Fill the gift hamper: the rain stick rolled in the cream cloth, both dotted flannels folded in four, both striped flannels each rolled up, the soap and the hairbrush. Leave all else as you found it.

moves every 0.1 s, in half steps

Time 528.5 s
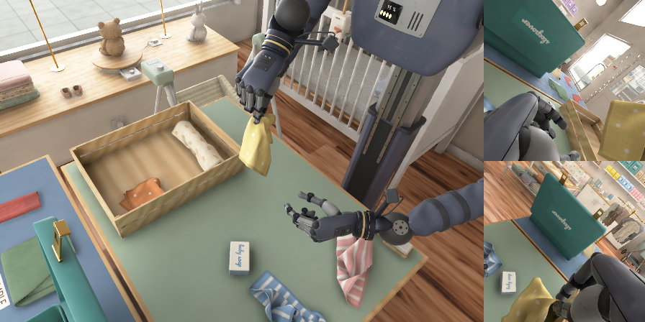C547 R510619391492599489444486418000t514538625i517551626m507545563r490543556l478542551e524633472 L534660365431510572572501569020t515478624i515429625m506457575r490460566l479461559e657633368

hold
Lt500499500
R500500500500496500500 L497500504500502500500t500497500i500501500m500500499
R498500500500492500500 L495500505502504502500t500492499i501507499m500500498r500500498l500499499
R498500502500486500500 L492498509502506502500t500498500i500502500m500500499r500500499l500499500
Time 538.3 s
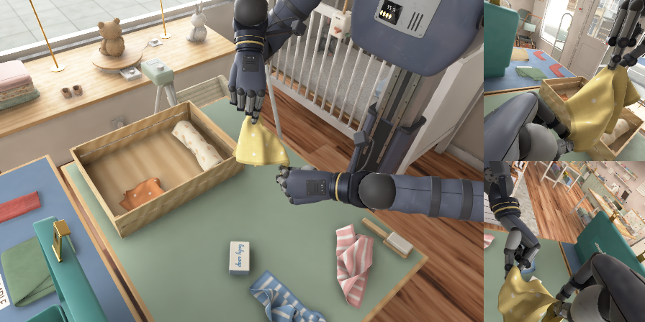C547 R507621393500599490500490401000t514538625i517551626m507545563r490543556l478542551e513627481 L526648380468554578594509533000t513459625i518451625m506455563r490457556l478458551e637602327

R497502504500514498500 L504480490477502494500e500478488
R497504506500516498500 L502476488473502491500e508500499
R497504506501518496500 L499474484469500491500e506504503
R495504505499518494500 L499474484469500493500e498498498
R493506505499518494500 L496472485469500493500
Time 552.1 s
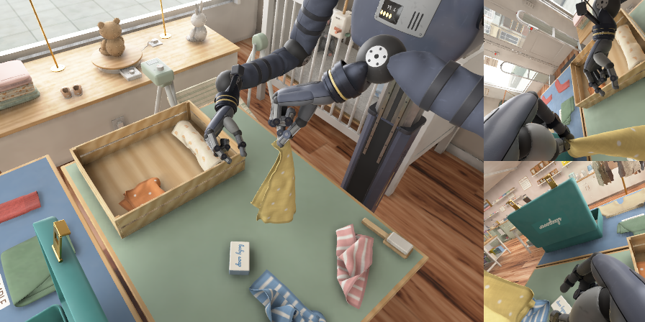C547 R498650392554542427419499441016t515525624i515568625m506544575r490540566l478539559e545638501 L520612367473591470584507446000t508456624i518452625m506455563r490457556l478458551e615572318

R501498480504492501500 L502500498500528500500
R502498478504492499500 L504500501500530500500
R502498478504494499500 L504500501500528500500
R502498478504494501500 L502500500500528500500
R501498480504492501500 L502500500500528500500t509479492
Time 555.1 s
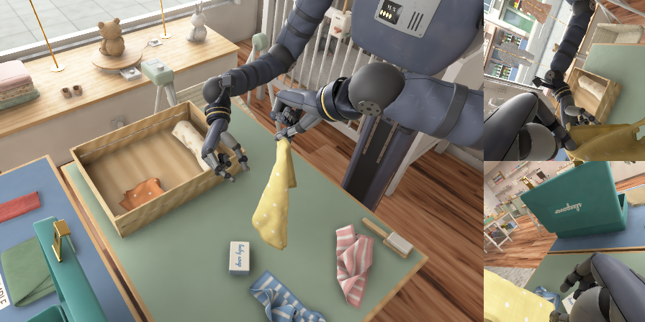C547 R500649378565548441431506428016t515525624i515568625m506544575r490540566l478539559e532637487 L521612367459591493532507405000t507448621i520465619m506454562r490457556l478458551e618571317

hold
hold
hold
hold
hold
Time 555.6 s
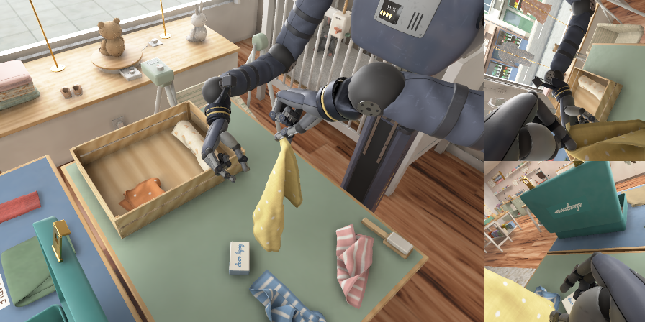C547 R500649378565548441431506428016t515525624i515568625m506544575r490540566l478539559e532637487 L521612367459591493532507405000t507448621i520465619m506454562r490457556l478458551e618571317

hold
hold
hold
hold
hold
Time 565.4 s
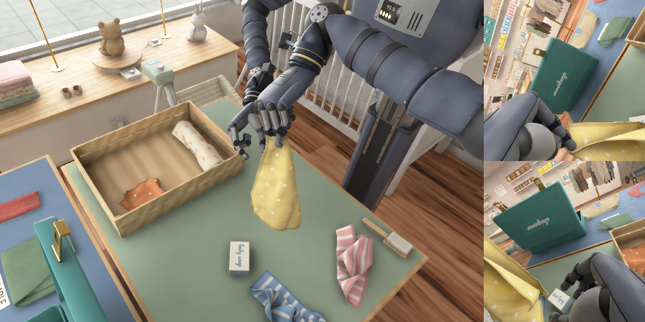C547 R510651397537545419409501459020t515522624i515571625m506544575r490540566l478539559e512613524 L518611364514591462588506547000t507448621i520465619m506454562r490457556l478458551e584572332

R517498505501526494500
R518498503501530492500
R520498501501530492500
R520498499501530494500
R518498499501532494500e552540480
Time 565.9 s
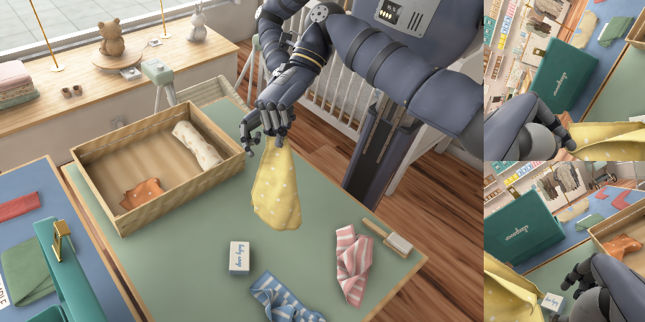C547 R514650397518544412402507484020t515522624i515571625m506544575r490540566l478539559e525622523 L518611364514591462588506547000t507448621i520465619m506454562r490457556l478458551e584572332

R519498497501532492500e553540474
R519498495501530492500
R515496492501530492500
R516496490501532494500
R516496488503532494500
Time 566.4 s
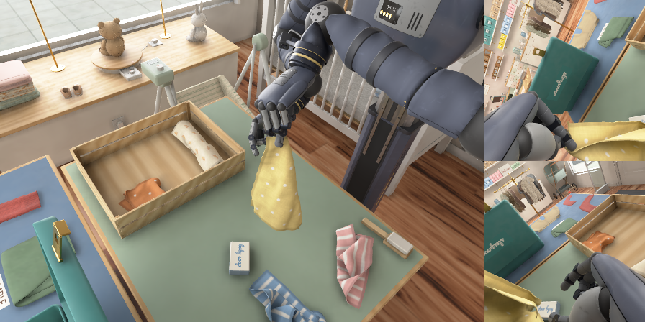C547 R517649396495545411402514513020t515522624i515571625m506544575r490540566l478539559e540633515 L518611365514591462588506547000t507448621i520465619m506454562r490457556l478458551e584572332

R516498486503530492500e557532447
R515496484501530492500e554528444
R515496482501530494500e559526439
R517496483501530494500e561522435
R517496483501530494500e555516436
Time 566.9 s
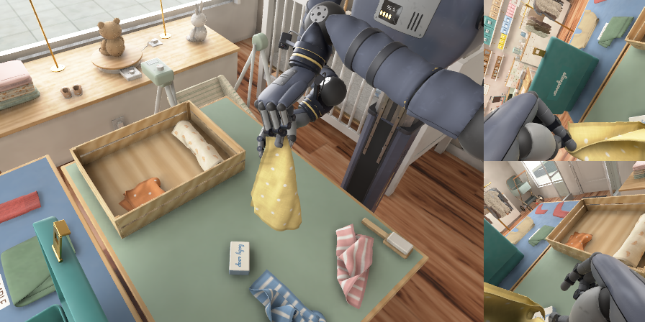C547 R521649392473547416410520540020t515522624i515571625m506544575r490540566l478539559e556640500 L518611364514591462588506547000t507448621i520465619m506454562r490457556l478458551e584572332

R515496482501528494500e549510439
R513496484501522494500e537504449
R510496487501516496500
R505498495500508498500
hold
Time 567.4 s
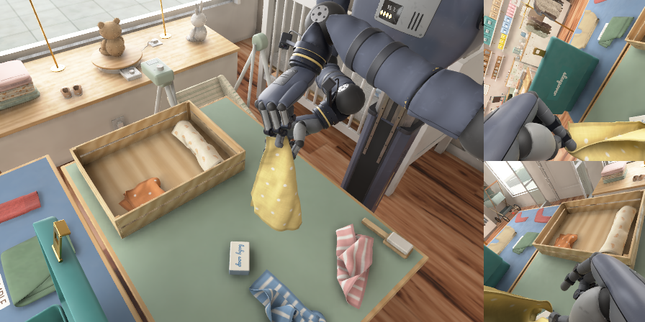C547 R523648389461549422420523555020t515522624i515571625m506544575r490540566l478539559e565641488 L518611364514591462588506547000t507448621i520465619m506454562r490457556l478458551e584572332

hold
R500500500
hold
R500500498
R497504493
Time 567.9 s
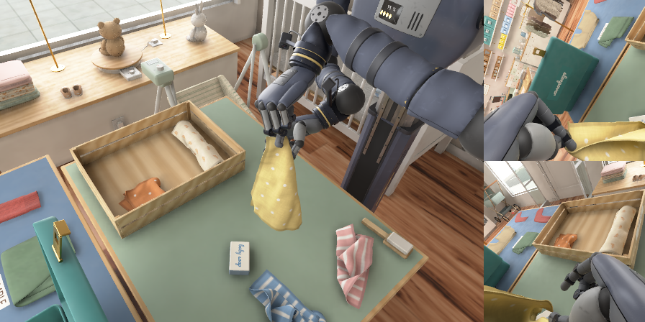C547 R523648389461549422420523555020t515522624i515571625m506544575r490540566l478539559e565641488 L518611364514591462588506547000t507448621i520465619m506454562r490457556l478458551e584572332

R494506489
R490510484
R489512480
R488514476
R486514473
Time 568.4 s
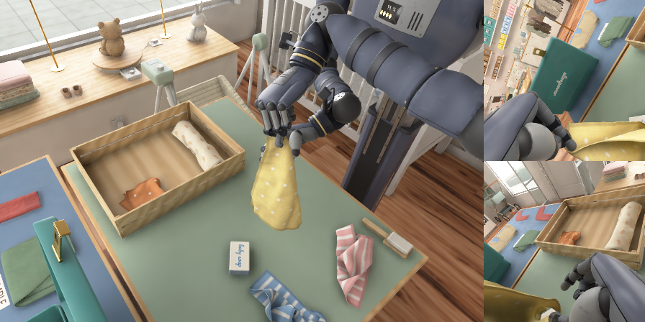C547 R521651383461549422420523555020t515522624i515571625m506544575r490540566l478539559e564642484 L518611364514591462588506547000t507448621i520465619m506454562r490457556l478458551e584572332

R488514476
R489514480
R490510484
R493506491
R497502495
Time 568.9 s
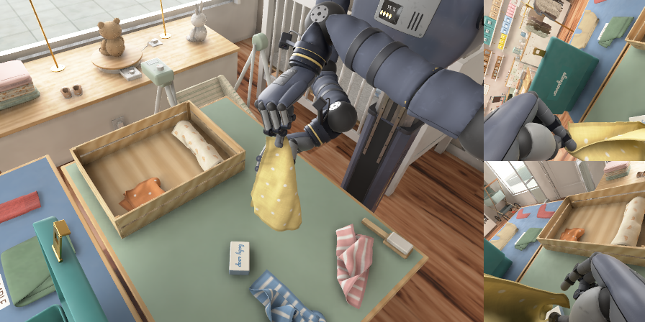C547 R518654379461549422420523555020t515522624i515571625m506544575r490540566l478539559e563642480 L518611364514591462588506547000t507448621i520465619m506454562r490457556l478458551e584572332

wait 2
Rt500503500i500498500
Rt500506500i500495500
hold
Rt500505500i500495500
Rt500504500i500495500
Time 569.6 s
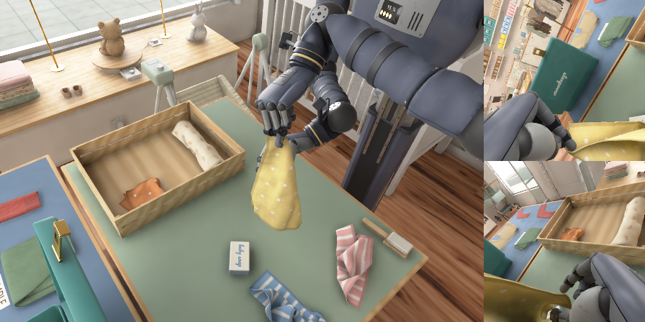C547 R518654379461549422420523555011t515528624i516566626m506543575r490540566l478539559e563642480 L518611364514591462588506547000t507448621i520465619m506454562r490457556l478458551e584572332

Rt500504500i500495500
Rt500504500i500494500
Rt500504500i500494500
Rt500505500i501494500
Rt500505500i501494500
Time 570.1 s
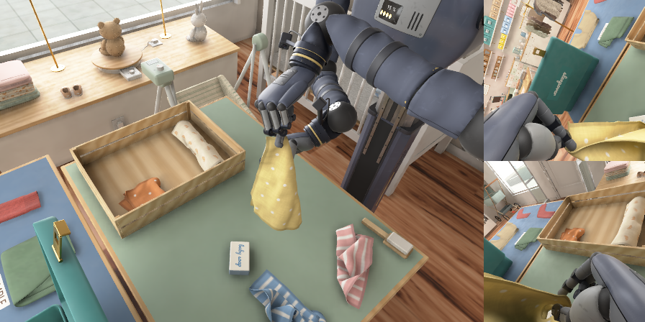C547 R518654379461549422420523555001t515535625i516557626m506543575r490540566l478539559e563642480 L518611364514591462588506547000t507448621i520465619m506454562r490457556l478458551e584572332

Rt500505500i501494500
Rt499505500i500495500
Rt500505500i501494499
Rt500507500i501493498
Rt500508499i501493498
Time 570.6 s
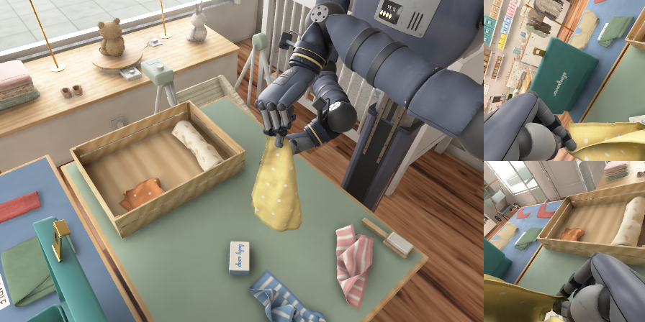C547 R518654379461549422420523555000t515539626i517553626m506543575r490540566l478539559e563642480 L518611364514591462588506547000t507448621i520465619m506454562r490457556l478458551e584572332

Rt500507498
Rt501513495i502487496m500500497r500500498l501500499
Rt502519492i504481492r500500497l501500497
Rt502520492i504481492m500500497r500500497
Rm500500497r500500497l501500497
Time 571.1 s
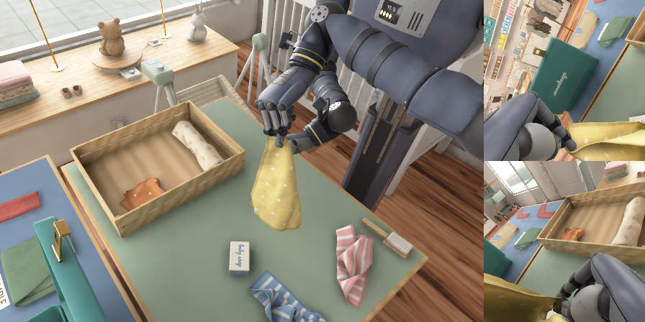C547 R518654379461549422420523555000t515539625i516552626m506544572r490540564l479539557e563642480 L518611364514591462588506547000t507448621i520465619m506454562r490457556l478458551e584572332

Rm500500497r500500497
Rm500500497r500500497l500501498
Rm500500497r500500497l500500498
Rm500500497l500500498
Rm500500497r500501497l500501498
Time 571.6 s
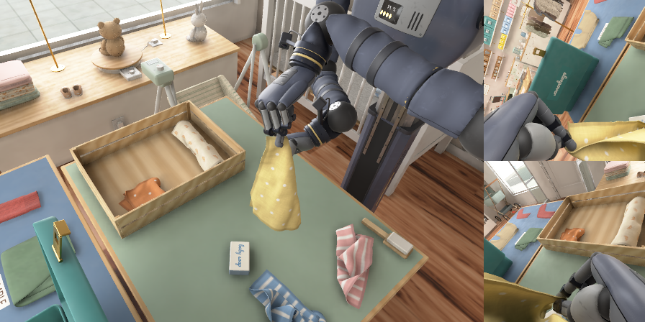C547 R518654379461549422420523555000t515540625i516552626m506544567r490540559l479539553e563642480 L518611365514591462588506547000t507448621i520465619m506454562r490457556l478458551e584572332

Rm500500497
Rl500501499
Rm500501498r499501499l500501499
hold
Rm500501499r500501499l500501499
Rr500501499
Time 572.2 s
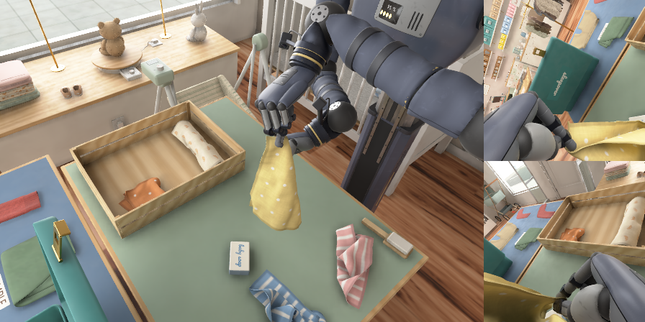C547 R518654379461549422420523555000t515540625i516552626m506545563r490541557l478541551e563642480 L518611365514591462588506547000t507448621i520465619m506454562r490457556l478458551e584572332

Rr500502499
hold
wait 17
R498500502504498501500 L500500498502500500500
R493498505508492503500 L501502496504498503500
R489496508509486506500 L503502494505498505500
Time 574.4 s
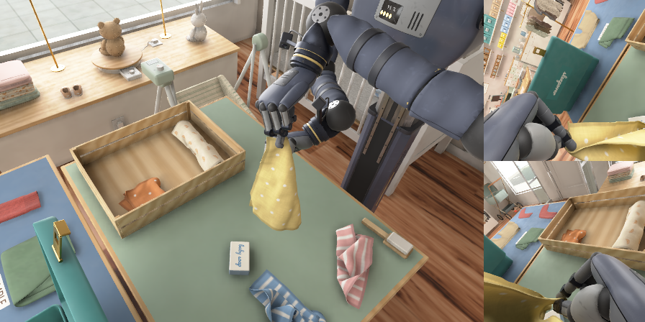C547 R518653380462551423418520554000t515540625i516552626m506545563r490543556l478542551e562642481 L518611364514592463588506548000t507448621i520465619m506454562r490457556l478458551e585572332

R486494510513482506500e466500523 L503504494505500505500
R484492512517480507500e460500524 L503506492507500507500
R482492513519478509500 L504506490509500508500
R482490513517476509500 L506506491509500508500i501506497
R482488513517476509500 L506506491509498508500
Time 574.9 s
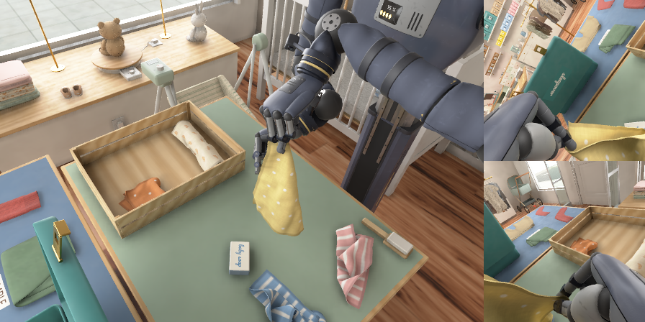C547 R514652383473559424408508539000t515540625i516552626m506545563r490543556l478542551e552641487 L519613362508595469587509549000t507448621i519464619m506454562r490457556l478458551e590575328

R481488515519476509500 L507508493509498508500
R479488515519476509500 L507510493509500508500
R479486515519476509500 L508512491509500508500
R480486513519476509500e445484523 L506512491509500508500
R480484513519476509500 L506512491509498508500
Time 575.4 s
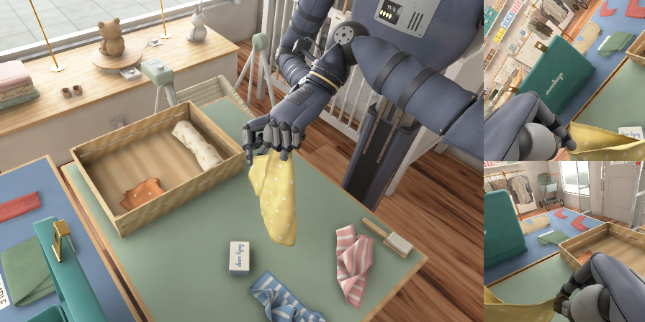C547 R508649387484571432401493516000t515540625i516552626m506545563r490543556l478542551e539639493 L521616360501597478586511550000t507448621i519464619m506454562r490457556l478458551e597578325

R480482513517476509500 L508512491507498507500
R482484513517476509500 L507514493507500507500
R482482513519476509500 L507516493509500508500
R482480511519476509500 L507516493509498508500
R482480509519476509500 L507516493509500508500
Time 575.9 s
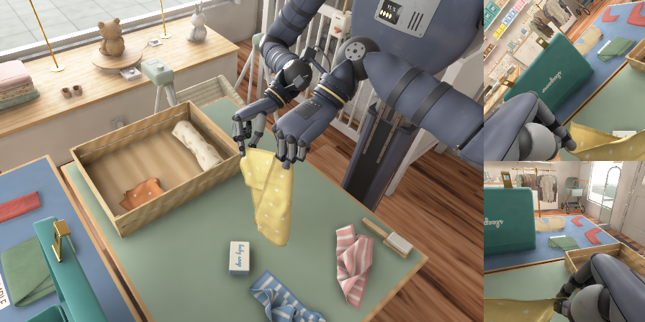C547 R504644391492581442402484492000t514540625i516552626m506545563r490543556l478542551e526633498 L522620359494599485584513552000t507448621i519465619m506454562r490457556l478458551e604582323

R480480509519476509500 L505516495509500508500
R480480509519476509500 L505516497509500508500e525510494
R485480508519476509500 L505518497509498508500e525510494
R485480508519476509500 L505518497509498508500e523508496
R485480506517476507500 L505518497509500508500e522512500
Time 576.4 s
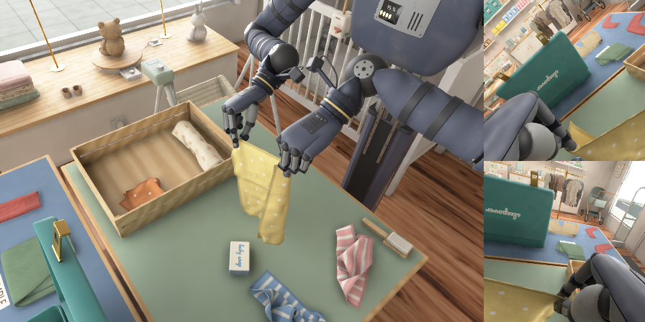C547 R499639393496589455408480467000t514540625i516552626m506545563r490543556l478542551e514626500 L523625358487599493583514554000t507448621i519465619m506454562r490457556l478458551e611585322

R485480506517476507500 L502518498509500508500e523512498
R487480506519476509500 L502518498509500508500e522514500
R487482506519476509500 L502518498507500507500
R487482504519476509500 L502516498507498507500
R487482504519476509500 L502516500509498508500
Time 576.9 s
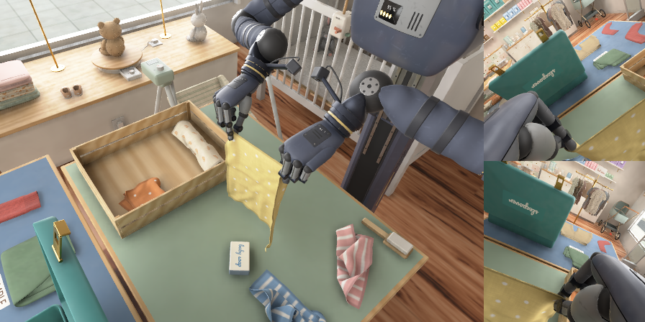C547 R496635395497595470419480445000t514540625i516552626m506545563r490543556l478542551e504617500 L523629358481598500582516555000t507448621i519465619m506454562r490457556l478458551e617589322

R489484502517478509500e466466496 L500514500509500508500
R489486502515480507500 L502512498507500505500
R491490503511486506500 L502508498505500505500
R493494503508490503500 L500506500
R495496503506494503500 L500504498502500502500
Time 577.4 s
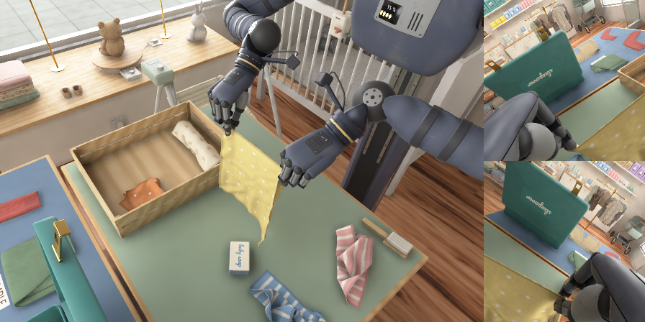C547 R494632395495598480429483431000t514541625i516552626m506545563r490543556l478542551e497611499 L523632359476597505581517556000t507448621i519464619m506454562r490457556l478458551e621591322

hold
hold
L502500498
hold
hold
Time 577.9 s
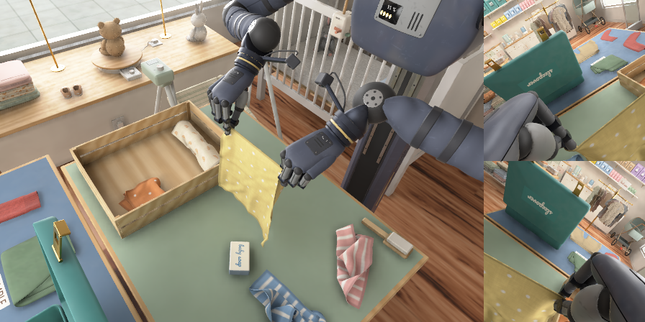C547 R494632395495598481430483431000t515541625i516552626m506545563r490543556l478542551e497610499 L523632359475597506581517556000t507448621i519464619m506454562r490457556l478458551e621591322

hold
hold
hold
hold
hold
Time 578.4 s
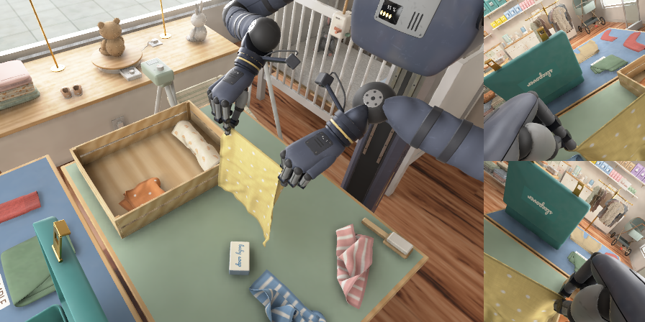C547 R494632395495598481430483431000t515541625i516552626m506545563r490543556l478542551e497610499 L523632359475597506581517556000t507448621i519464619m506454562r490457556l478458551e621591322

hold
hold
hold
hold
hold
R498512502 L497512495
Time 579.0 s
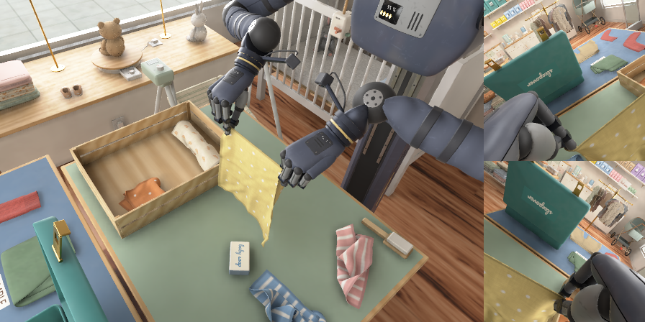C547 R494632395495598481430483431000t515541625i516552626m506545563r490543556l478542551e497610499 L523632359475597506581517556000t507448621i519464619m506454562r490457556l478458551e621591322

R498526502 L491524492
R500538500 L489536494
R500544500 L489542494
R500546502 L492544497
R505542505 L500540502e499514508
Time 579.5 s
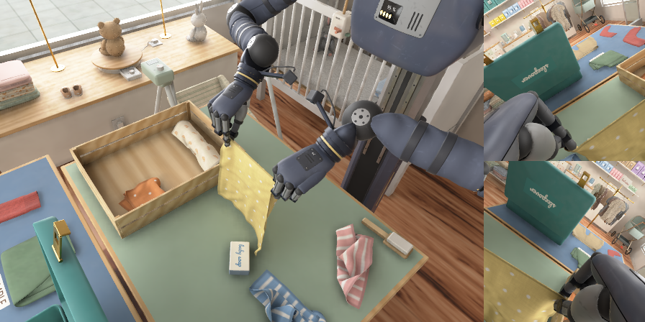C547 R494642396495598481430483431000t514541625i516552626m506545563r490543556l478542551e500613501 L520642358476597506581517556000t507448621i519465619m506454562r490457556l478458551e621596324

R520532515498500502500 L518532515498500502500e509514506
R534524526495500503500 L534526528495500503500e519520507
R547520536495500505500 L547522536495500505500e527524509
R550520539495500505500 L551518537495500507500e531524509
R549520536495500507500 L549518534495500507500e531524511
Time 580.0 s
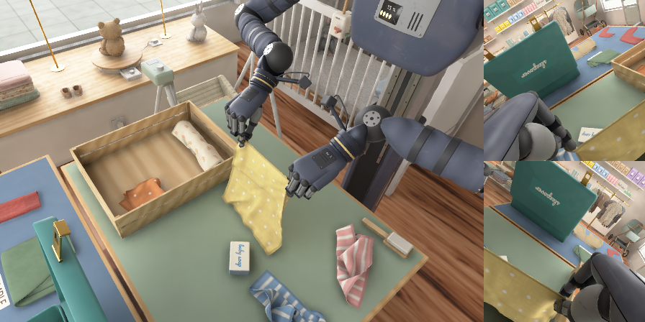C547 R504648403491597477430478432000t514541625i516552626m506545563r490543556l478542551e506616509 L530648365472596502580523556000t507448621i519465619m506454562r490457556l478458551e626601326

R545520534495502507500 L545522534495500505500e528524513
R543522531495500505500 L543522531495500505500e526524514
R541522531495500505500 L543522531495500505500e526524514
R541522533497500506500 L541522531495500505500e526522514
R541524531497500506500 L541524531497500506500e526522516
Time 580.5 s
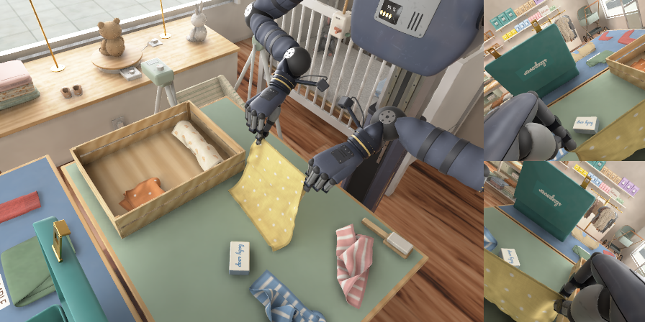C547 R515654412486595473432471433000t514540625i516552626m506545563r490543556l478542551e514618518 L541654374467594498578529555000t507448621i519465619m506454562r490457556l478458551e633607330

R540528531495500505500 L541526531497500506500e526522516
R540530529495500505500 L540530531497500506500
R538530529497500506500 L538530529495500505500
R538532529497500504500e526500525 L538532529495500503500
R538532529497500504500e523498522 L538532529497500504500
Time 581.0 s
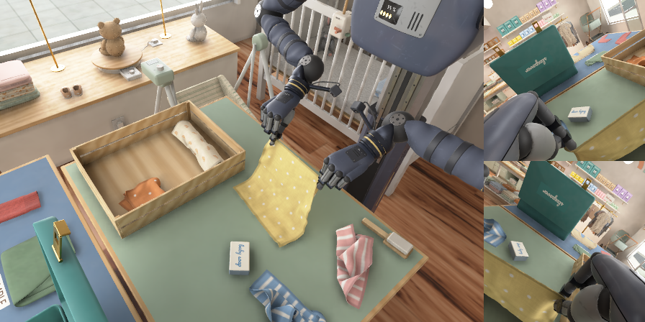C547 R525662419482593470433465434000t514540625i516552626m506545563r490543556l478542551e522619526 L551662382462592494577535554000t507448621i519465619m506454562r490457556l478458551e639613335

R536532528 L538532529
R536534528 L536534526
R536534528 L536536526e514514516
R534534526500500498500 L534536526500500498500
R534536526 L534534526
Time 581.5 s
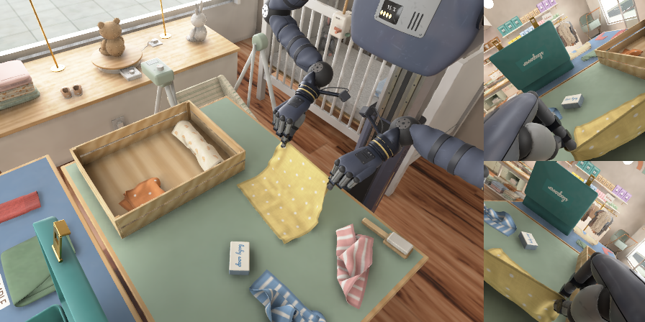C547 R535671427482593469433465434000t514540625i516552626m506545563r490543556l478542551e529619531 L561671389462592494577535554000t507448621i519465619m506454562r490457556l478458551e644618340

R534536526503500496500 L534534526503500496500
R534534526505500497500 L534534526503500494500
R534532526505500495500 L534534526505500495500
R534532526505500493500 L536532526505500495500e508508511
R532530526505500493500 L535528524505500493500
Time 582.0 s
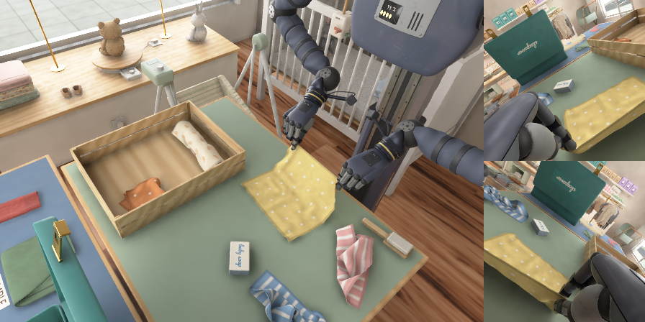C547 R544680434486595473432471433000t514540625i516552626m506545563r490543556l478542551e534619534 L570680396466594498578530555000t507448621i519465619m506454562r490457556l478458551e648621345

R529524523505500493500 L529524521506500491500
R523518518505500493500e502500502 L523520518505502493500
R516514513505500495500 L516514513505502495500
R507508507 L509508506503500496500
hold
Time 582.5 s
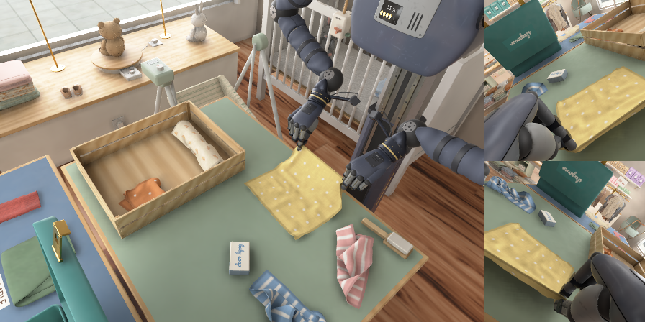C547 R549684438490597476430476432000t514541625i516552626m506545563r490543556l478542551e536619535 L575684400471596501580524556000t507448621i519465619m506454562r490457556l478458551e650622346

hold
hold
R493496495500500498500 L493496495500500498500
R486492490503500496500 L483492491503500496500
R476488484505500495500 L474488486505500495500
R469488481507500493500 L467486480505500493500
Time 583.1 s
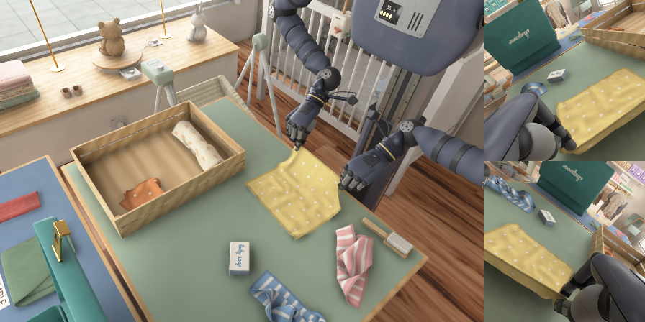C547 R546682436492597478430479432000t514541625i516552626m506545563r490543556l478542551e534619534 L572682398473596503580521556000t507448621i519465619m506454562r490457556l478458551e648622345

R461488477508500489500 L460488473508500489500e471484477
R460490475508500487500 L458490471508500487500e466482474
R460492473510498486500 L456492470508502487500e466482474
R458496473510500486500 L456496470510502486500e467482476
R460500473511500484500 L454498470513500484500e465480478
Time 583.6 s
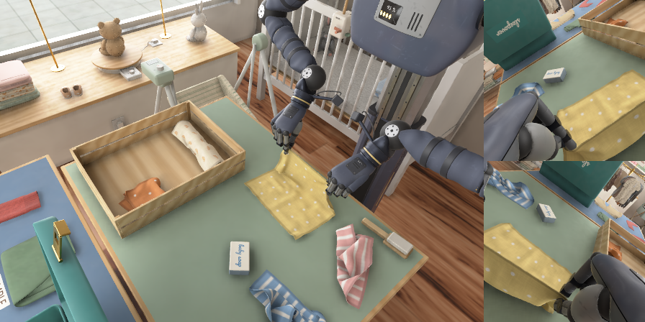C547 R537680430502599486429491431000t514541625i516552626m506545563r490543556l478542551e525619528 L562680392483598509582509557000t507448621i519465619m506454562r490457556l478458551e640617339

R460502471513500482500 L455500468513500482500e461480479
R460506471513500480500 L455506468513500482500e459478479
R460508471513500480500 L455508468513500480500
R460508473515500480500 L455508468513500480500
R462510473515500480500 L458510471515500480500
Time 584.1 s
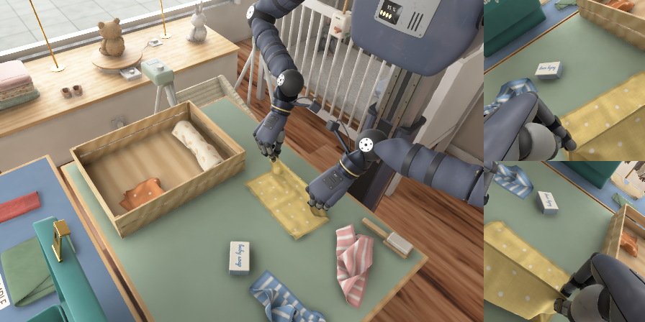C547 R527682423519598497429512431000t514541625i516552626m506545563r490543556l478542551e515619518 L551681384499598521581488557000t507448621i520465619m506454562r490457556l478458551e629612334

R464516474513500480500 L460516471515500480500
R463522476513500480500 L460522471513500480500
R465528476513500480500 L460526471513500480500
R467530476513500480500 L462530473513500480500e451490504
R469534479513500482500 L465534476513500482500e450492508
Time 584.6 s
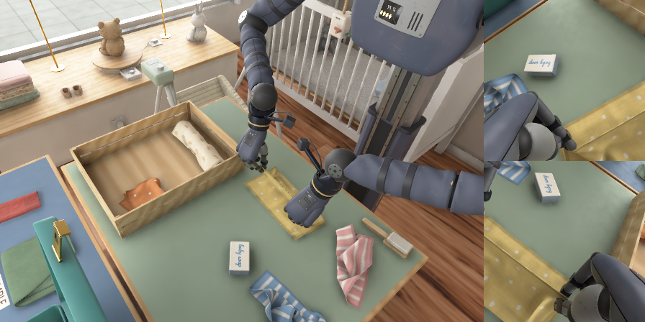C547 R517688416538592511433536435000t514541625i516552626m506545563r490543556l478542551e509620506 L540688376519592535577464553000t507448621i520465619m506454562r490457556l478458551e617609333

R471536481513500482500 L469536479513500482500
R476536484513500484500 L473536481513500484500
R480532487510500486500 L476532484510500487500
R486526490508500489500 L484526487508500491500
R491520492 L489520492505500493500
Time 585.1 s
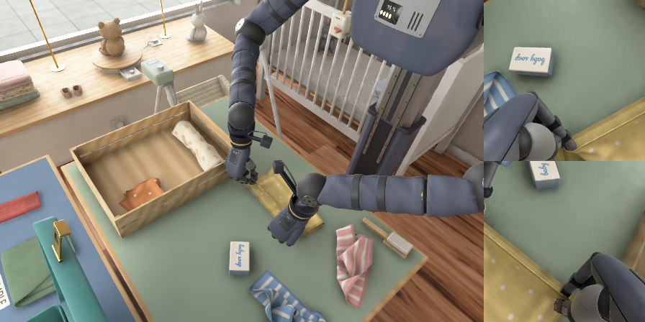C547 R512696412550584521440551439000t514541625i516552626m506545563r490543556l478542551e507621495 L533696371530584545571449548000t507448621i520465619m506454562r490457556l478458551e606609337

R496510497502500498500
hold
R500500500 L500500500
Re494496501
L500500500
